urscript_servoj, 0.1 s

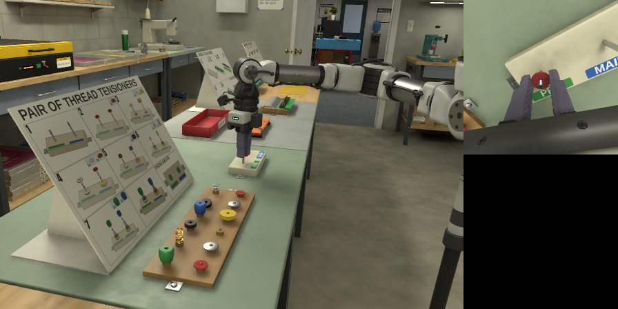R joints 85 92 -87 94 -88 93 -138, 669 -330 56, 1 0 -100, -54 -84 0, 22. Torso joints 563. Camera 781 711 399, -7 -94 -32, -100 7 3
servoj([1.4801, 1.6030, -1.5106, 1.6462, -1.5346, 1.6234, -2.4086])
rq_move(204)
set_torso([0.563])

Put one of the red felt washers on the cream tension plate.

servoj([1.4804, 1.5958, -1.5188, 1.6476, -1.5424, 1.6162, -2.4080])
rq_move(218)
